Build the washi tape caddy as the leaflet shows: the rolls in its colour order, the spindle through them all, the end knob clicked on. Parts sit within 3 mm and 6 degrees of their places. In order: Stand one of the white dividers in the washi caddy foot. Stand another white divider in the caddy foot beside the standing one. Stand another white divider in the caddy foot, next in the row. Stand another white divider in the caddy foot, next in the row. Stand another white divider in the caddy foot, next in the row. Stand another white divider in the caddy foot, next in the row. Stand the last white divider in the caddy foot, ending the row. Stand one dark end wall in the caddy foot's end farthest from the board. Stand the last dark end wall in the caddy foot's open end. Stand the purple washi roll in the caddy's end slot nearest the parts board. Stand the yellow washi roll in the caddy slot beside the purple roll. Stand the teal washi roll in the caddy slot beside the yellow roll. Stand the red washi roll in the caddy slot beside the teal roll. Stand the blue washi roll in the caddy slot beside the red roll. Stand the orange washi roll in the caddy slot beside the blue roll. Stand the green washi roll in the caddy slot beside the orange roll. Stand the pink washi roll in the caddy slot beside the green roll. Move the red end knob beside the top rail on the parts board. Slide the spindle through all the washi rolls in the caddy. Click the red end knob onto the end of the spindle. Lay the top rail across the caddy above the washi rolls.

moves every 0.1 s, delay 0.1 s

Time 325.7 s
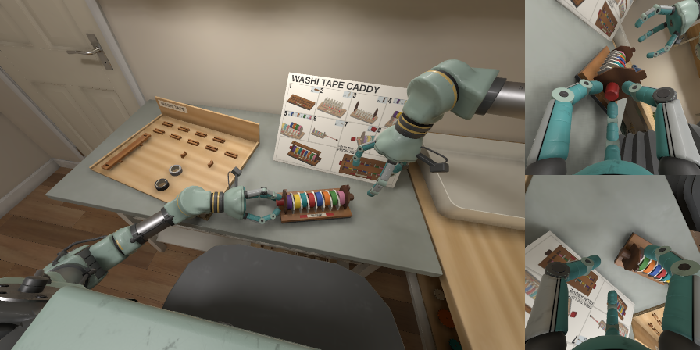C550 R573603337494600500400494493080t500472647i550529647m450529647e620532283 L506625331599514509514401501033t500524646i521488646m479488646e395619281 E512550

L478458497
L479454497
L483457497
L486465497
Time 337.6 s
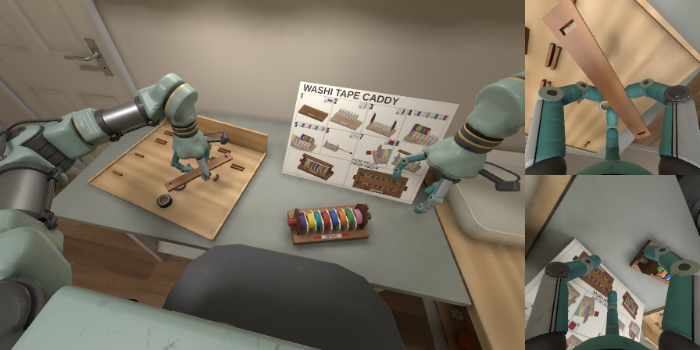C550 R595600324494600500400494493080t500472647i550529647m450529647e633532263 L453614351498600500562501421032t500528633i519488631m481488632e391566317 E512550

L569490474500513500500
L569490474500513500500e558502529
L569491474499512500500
L569491474499513500500
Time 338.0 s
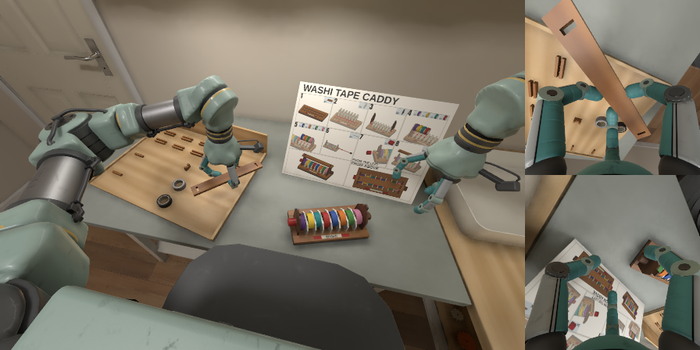C550 R594600324494600500400494493080t500472647i550529647m450529647e633532263 L475612343497600500550501413032t500528633i519488631m481488632e407565327 E512550

L568491475500513500500i500504500m502504499e565489521
L568491475500513500500e567489517
L568490475500512499500
L568491474500512499500
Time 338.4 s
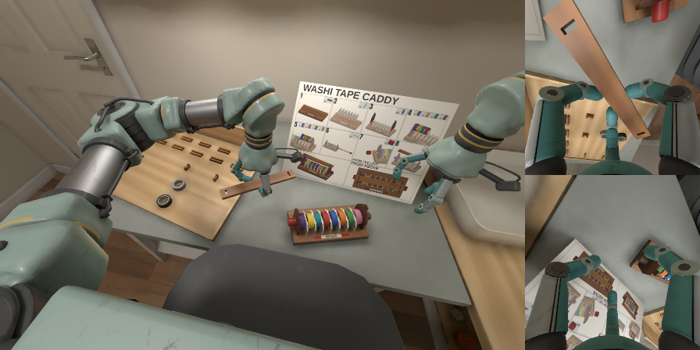C550 R594600324494600500400494493080t500472647i550529647m450529647e633532263 L497609335497600500537501407032t500528633i519488632m481488632e427563335 E512550

L568491474500512500500
L568491474500513500500e573493499
L568491474500513500500
L568492474500513500500
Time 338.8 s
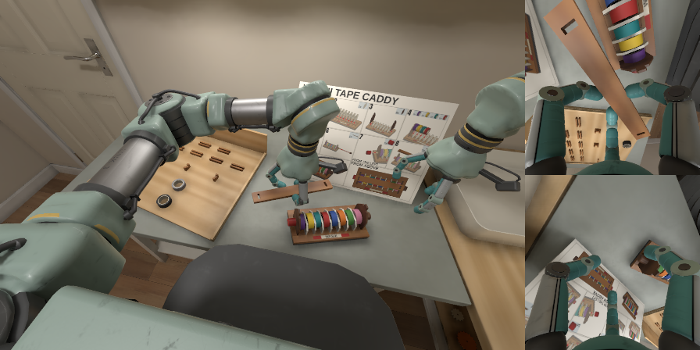C550 R594600324494600500400494493080t500472647i550529647m450529647e632532263 L519607328496600500524501403032t500528633i519489632m481488632e450560337 E512550

L565494476500512500500
L552503480500510499500
L537511485500507499500e536510488
L520512491e520513492
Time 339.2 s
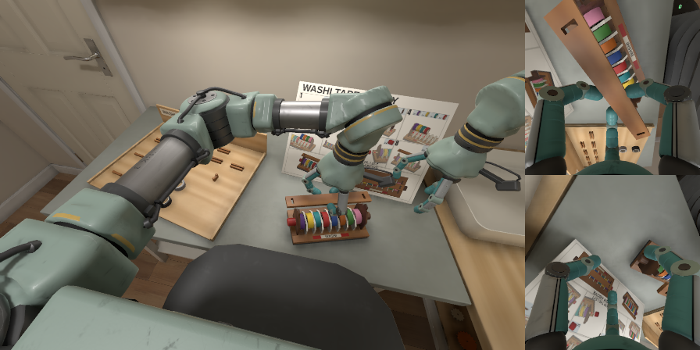C550 R594600324494600500400494493080t500472647i550529647m450529647e632532264 L539606321496600500511501401032t500528633i519489632m481488632e471557334 E512550

hold
hold
hold
hold
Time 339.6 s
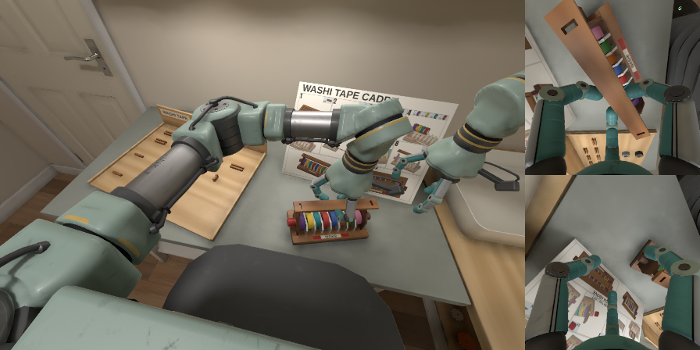C550 R594600324494600500400494493080t500472647i550529647m450529647e632532264 L543609319496600500509501400032t500528633i519489632m481488632e477560332 E512550

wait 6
L497499500
hold
hold
L498499499
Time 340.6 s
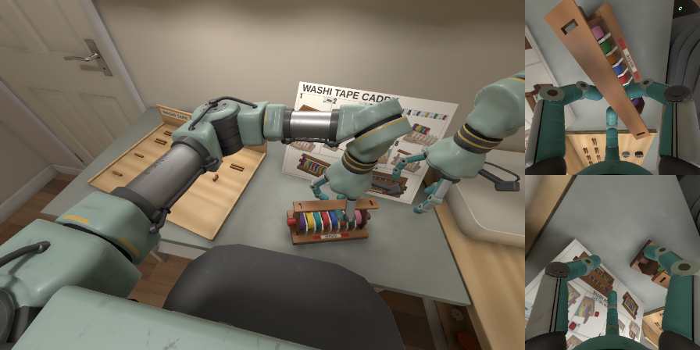C550 R594600324494600500400494493080t500472647i550529647m450529647e632532264 L543609320496600500509501400032t500528633i519489632m481488632e476560332 E512550

hold
hold
L498503500498499500500
L497507500496498500500
L497507501
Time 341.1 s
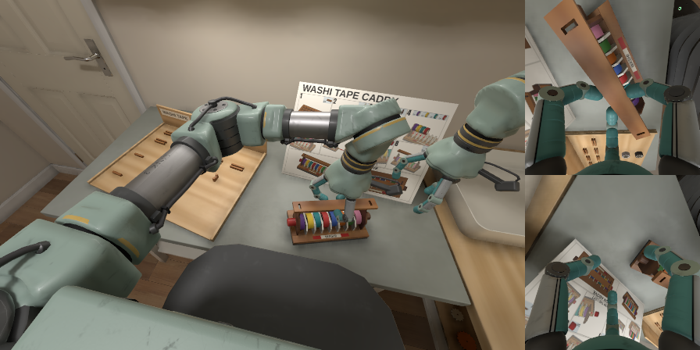C550 R594600324494600500400494493080t500472647i550529647m450529647e632532264 L542610320496600499510500400032t500528633i519489632m481488632e476561332 E512550

hold
hold
hold
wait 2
L499499499
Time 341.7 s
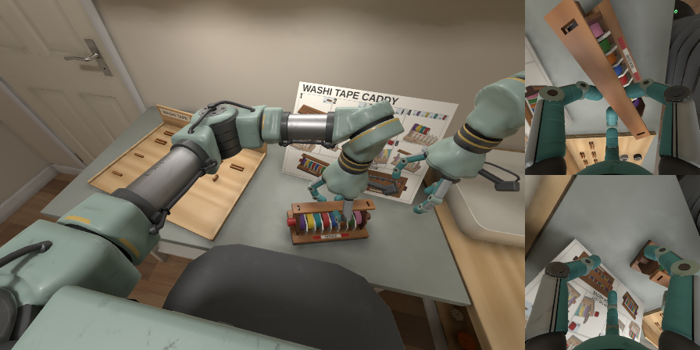C550 R594600324494600500400494493080t500472647i550529647m450529647e632532264 L542612320496600497511497401032t500528633i519489632m481488632e475563332 E512550

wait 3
L499499499
L499500499499500500500
hold
L499500499
L499500499
L499501499
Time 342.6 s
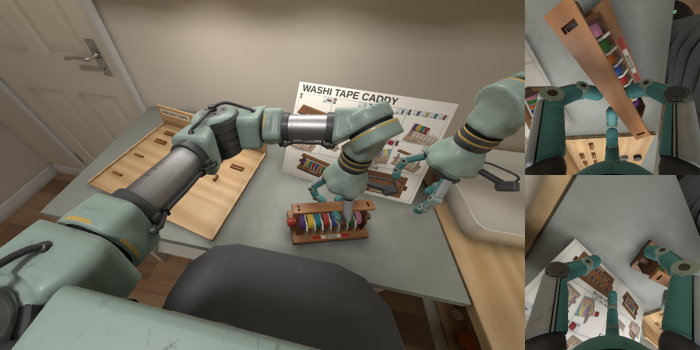C550 R594600324494600500400494493080t500472647i550529647m450529647e632532264 L542612320496600496511496401032t500528633i519489632m481488632e475563332 E512550

L499503499
L500503499
L501502500
hold
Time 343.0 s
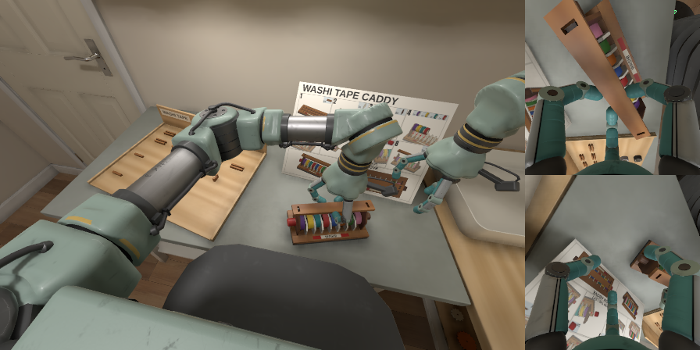C550 R594600324494600500400494493080t500472647i550529647m450529647e632532264 L542613320496600496511496401032t500528633i519489632m481488632e475564332 E512550

L501500500
hold
L500499499
hold
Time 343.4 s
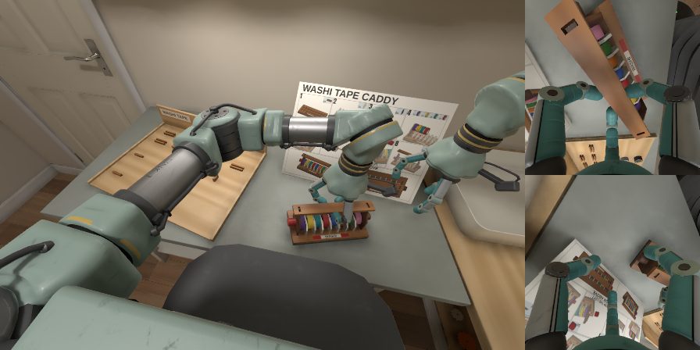C550 R594600324494600500400494493080t500472647i550529647m450529647e632532264 L543614320496600496511496401032t500528633i519489632m481488632e476564331 E512550

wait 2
L500498499501500499500
L501498499
hold
L501499499
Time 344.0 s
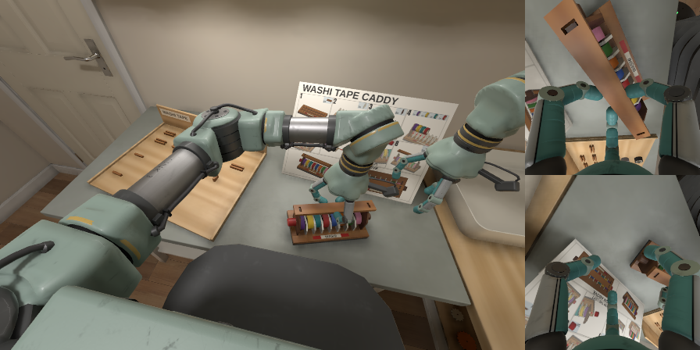C550 R594600324494600500400494493080t500472647i550529647m450529647e632532264 L543614320497600496511497401032t500528633i519489632m481488632e476564331 E512550

hold
L499500499
L499500499
L498501499
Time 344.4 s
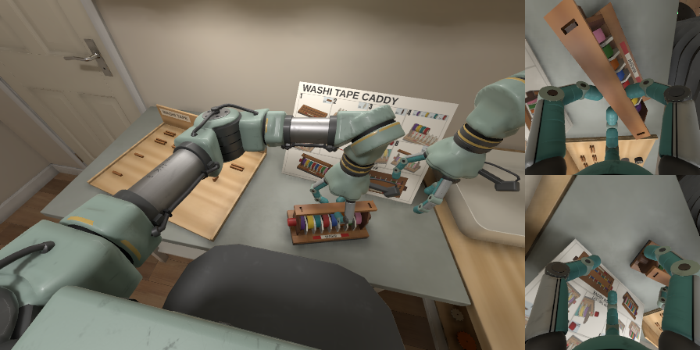C550 R594600324494600500400494493080t500472647i550529647m450529647e632532264 L544614320497600497511497401032t500528633i519489632m481488632e476564331 E512550

L499502499
L498503499500499499500
L498504499501499498500
L497504499501500497500
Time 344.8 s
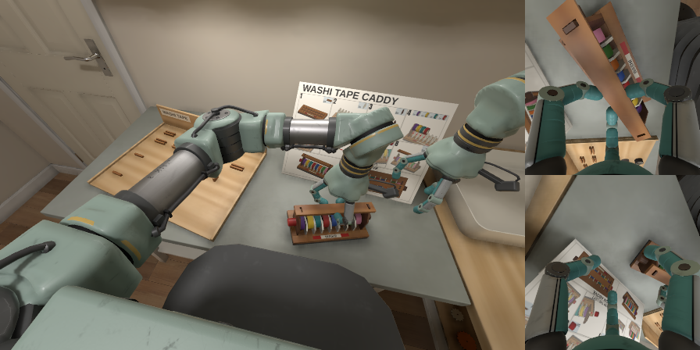C550 R594600324494600500400494493080t500472647i550529647m450529647e632532264 L544615320497600497511497401032t500528633i519489632m481488632e476565331 E512550

L499498499500500500500
L500498499500500500500
L500498500
hold
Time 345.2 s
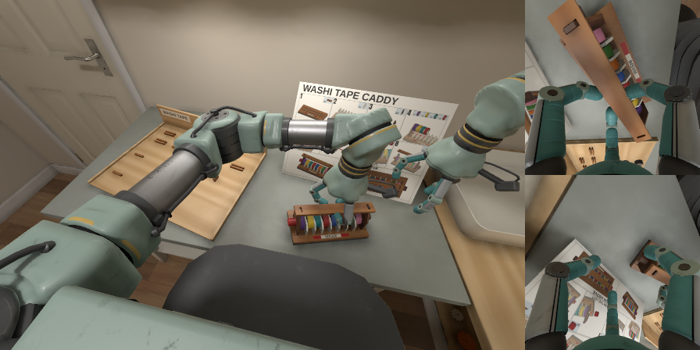C550 R594600324494600500400494493080t500472647i550529647m450529647e632532264 L544615320498600497511497401032t500528632i519489632m481488632e476565331 E512550

hold
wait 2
L499498499500500498500
L499497499
L498497499
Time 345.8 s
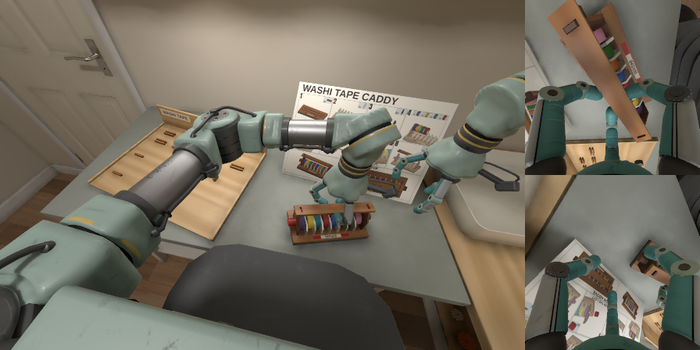C550 R594600324494600500400494493080t500472647i550529647m450529647e632532264 L544615320499600497512497401032t500528633i519488632m481488632e476565331 E512550

L497497499
hold
hold
hold
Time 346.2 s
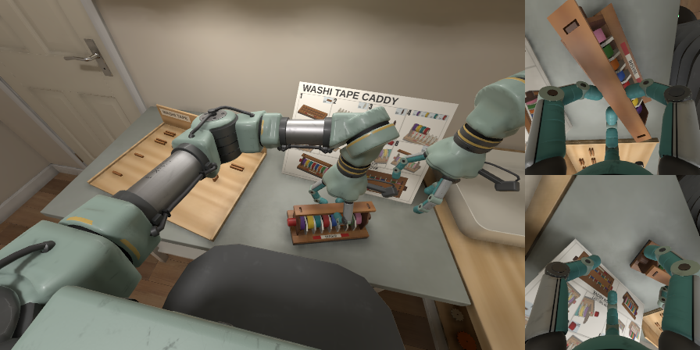C550 R594600324494600500400494493080t500472647i550529647m450529647e632532264 L543614320500600497511497401032t500528633i519488632m481488632e475565332 E512550

L498498500
L497498500
L496498500
L495498499
hold
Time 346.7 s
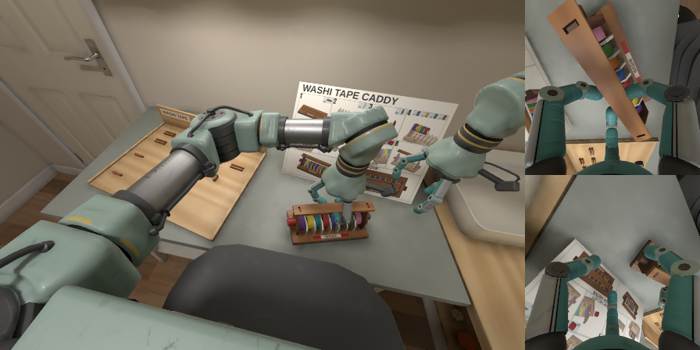C550 R594600324494600500400494493080t500472647i550529647m450529647e632532264 L543614320500600497511497401032t500528633i519489632m481488632e474565332 E512550

Li499504498m500505499
hold
hold
hold
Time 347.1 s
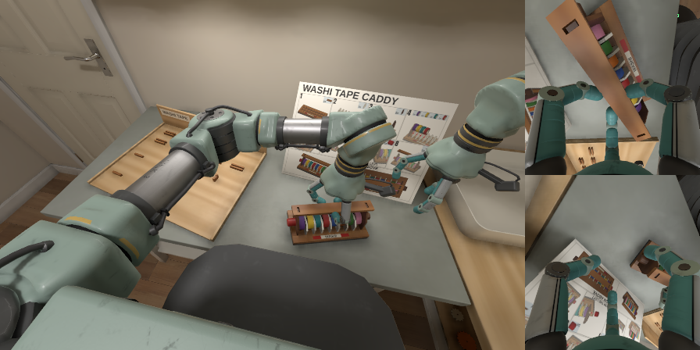C550 R594600324494600500400494493080t500472647i550529647m450529647e632532264 L542614320500600497512497401032t500528633i519489632m481488632e474565332 E512550

L498499499
L498499498
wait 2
L499500499500500499500
L499501499
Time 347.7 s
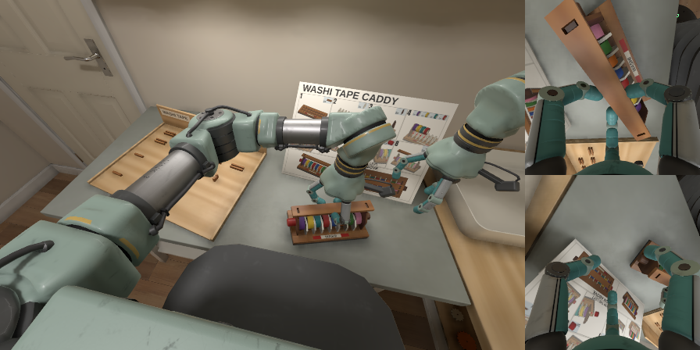C550 R594600324494600500400494493080t500472647i550529647m450529647e632532264 L542614320500600497511497401032t500528633i519489632m481488632e473565332 E512550

L499502499
L500502499500500499500
L500502499500500498500
L501502500
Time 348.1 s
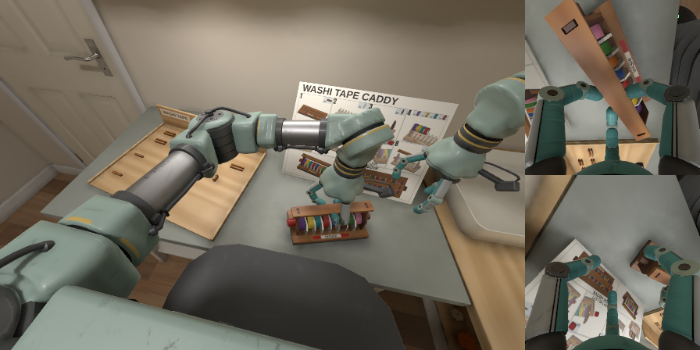C550 R594600324494600500400494493080t500472647i550529647m450529647e632532264 L542615320501600497511497401032t500528633i519489632m481488632e473566332 E512550

L500502500501500498500
L500502500
L500502499
L500501499500500499500
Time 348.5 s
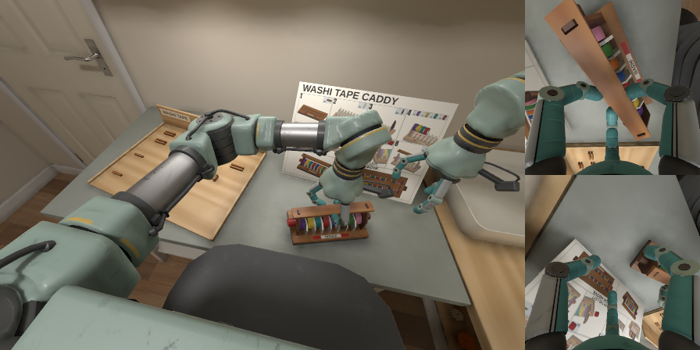C550 R594600324494600500400494493080t500472647i550529647m450529647e632532264 L543616320503600497511497401032t500528633i519489632m481488632e473568332 E512550

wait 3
Lt500497499i500502500m501502500
Lt500500501i499500500m500500501
L499499499t500502500i501499500m499499500
Lt500503500i503499500m497499500
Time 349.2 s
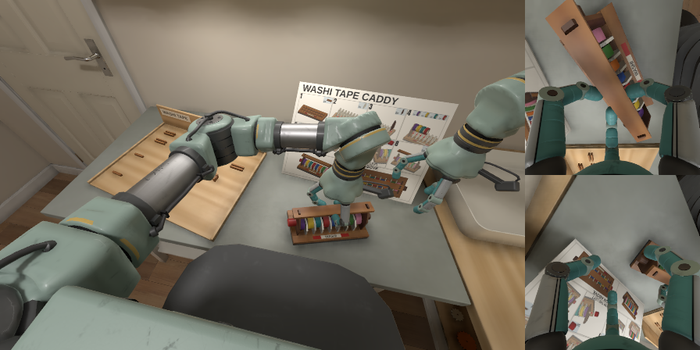C550 R594600324494600500400494493080t500472647i550529647m450529647e632532264 L543617320503600497511497401033t500528633i518488632m481487632e472568332 E512550

Lt500504500i505499500m496499500
Lt500505501i508497500m492497500
Lt500502500
Lt500499499
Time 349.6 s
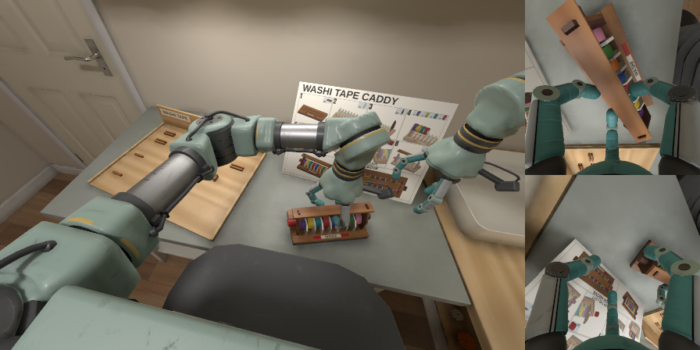C550 R594600324494600500400494493080t500472647i550529647m450529647e632532264 L543617320503600497511497401044t500533634i524486632m476485632e472568332 E512550

Lt500498499
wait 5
L498494499
L498485499
L494474500
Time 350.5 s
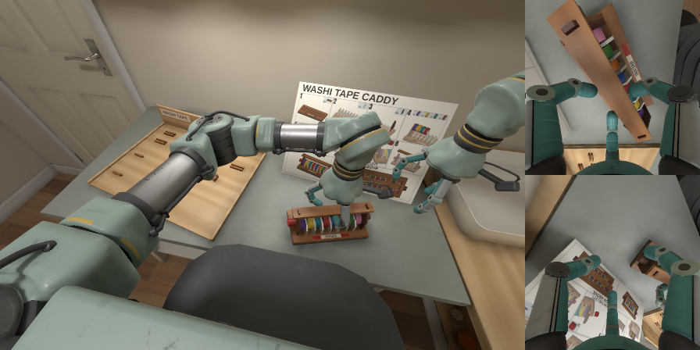C550 R594600324494600500400494493080t500472647i550529647m450529647e632532264 L543616320503600497511497401047t500532633i527484632m473484632e472568332 E512550

L487463502e491477506
L476456504e483475508
L465453506
L460455507
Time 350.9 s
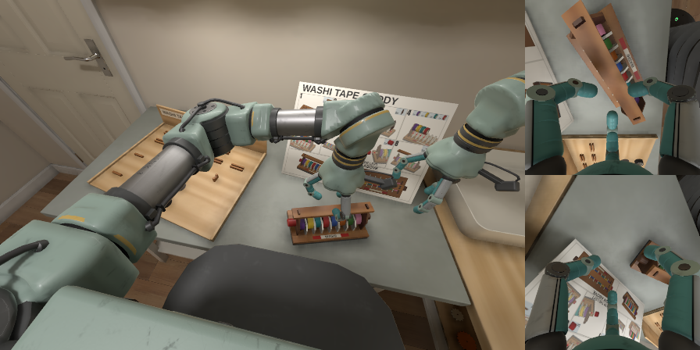C550 R594600324494600500400494493080t500472647i550529647m450529647e632532264 L540607321504600497511497401047t500532633i527484632m473484632e470562334 E512550

L459459507
L467469505
L480480503
hold
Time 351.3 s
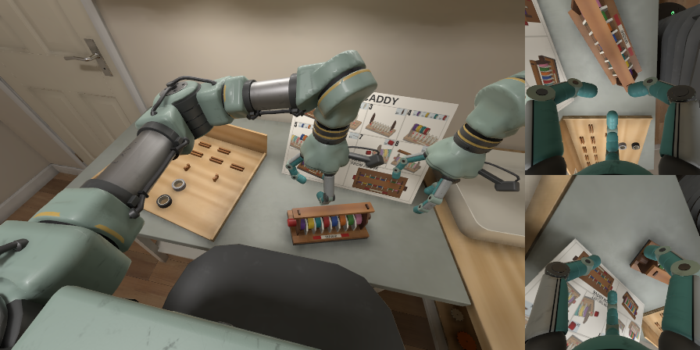C550 R594600324494600500400494493080t500472647i550529647m450529647e632532264 L528594323504600498511497401047t500532633i527484632m473484632e459553336 E512550

hold
hold
hold
L498499499
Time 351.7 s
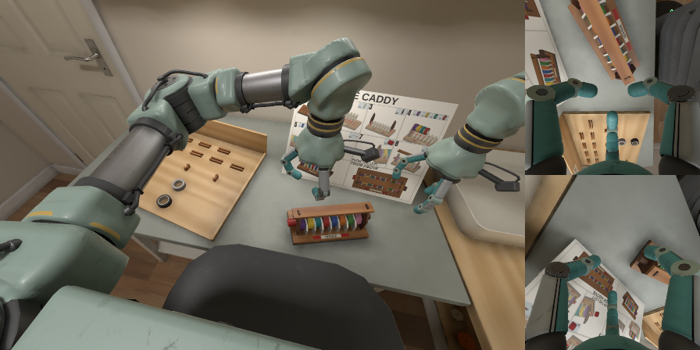C550 R594600324494600500400494493080t500472647i550529647m450529647e632532263 L526592323504600497511497401047t500532633i527484632m473484632e457551337 E512550

hold
hold
hold
hold
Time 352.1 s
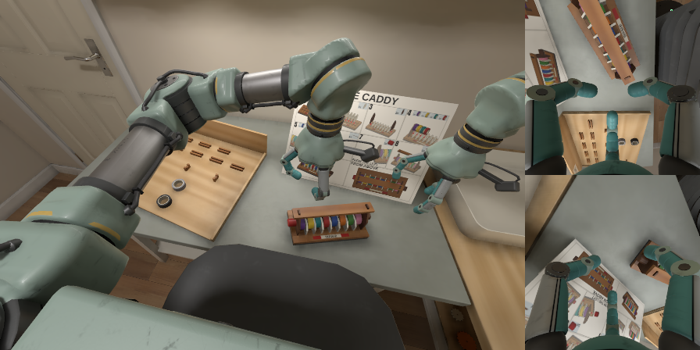C550 R594600324494600500400494493080t500472647i550529647m450529647e632532263 L526592323503600497511497401047t500532633i527484632m473484632e457551337 E512550

hold
hold
hold
hold
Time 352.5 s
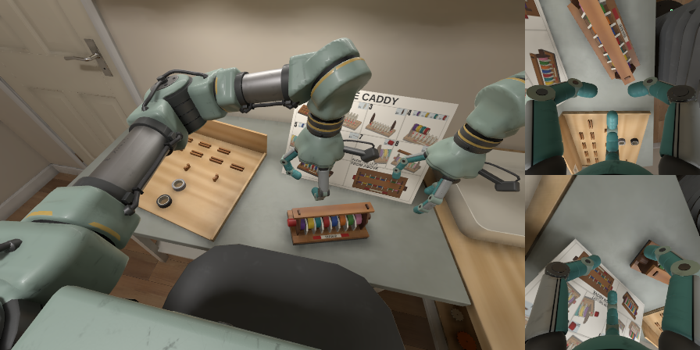C550 R594600324494600500400494493080t500472647i550529647m450529647e632532263 L526592323503600497511497401047t500532633i527484632m473484632e457551337 E512550

done
